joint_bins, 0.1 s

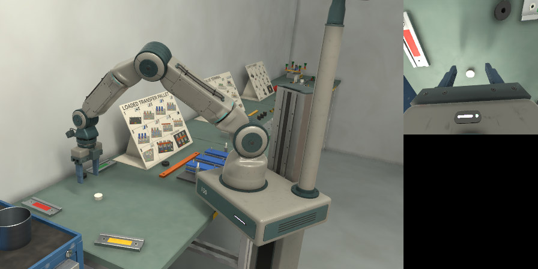R joints 28 49 -22 91 24 45 -1, 474 -383 75, -1 0 -100, -86 -51 0, 68. Torso joints 603. Base. Camera 806 856 691, -52 -79 -33, -85 53 7

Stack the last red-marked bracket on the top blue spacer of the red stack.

125 136 128 111 128 136 136 157 128 128 128 128
